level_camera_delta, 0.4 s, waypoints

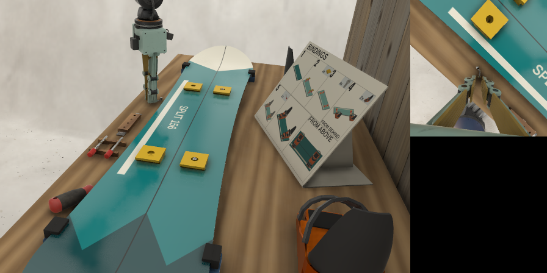R -160 490 1255, 3 100 2, 44 0 -90, 18. Base. Camera 483, 3 46 89, 100 -7 0

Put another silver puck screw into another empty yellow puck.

R500506500499501500483 B500500500
